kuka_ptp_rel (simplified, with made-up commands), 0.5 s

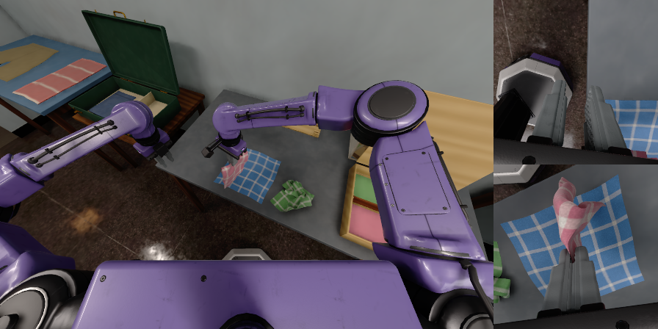R joints 110 4 63 86 -43 -80 132, 470 52 188, -1 0 -100, 60 80 0, 3. L joints 87 70 91 113 -57 -108 -48, 462 299 201, 0 0 -100, 81 -59 0, 22. Torso joints 807. Base. Head 0 57. Camera 122 0 709, 54 0 -84, 0 -100 0

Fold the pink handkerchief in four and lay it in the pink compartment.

R: PTP_REL {A1 -0.09, A2 -0.40, A3 0.02, A4 -0.43, A5 0.16, A6 -0.13, A7 0.02}
R: GRIP(4.0)
L: PTP_REL {A1 -0.07, A2 0.32, A3 0.00, A4 -0.01, A5 -0.03, A6 0.13, A7 -0.39}
SET_base({forward -5.2, left 0.4, turn_left -7.81})
